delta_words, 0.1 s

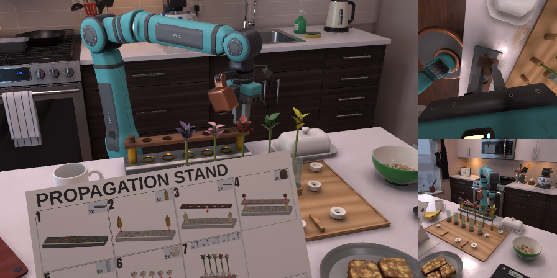R 90 467 1133, 0 100 0, 67 0 -74, 21. Camera 582, 0 42 91, 100 1 0

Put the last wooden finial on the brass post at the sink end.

R down 6 close 6
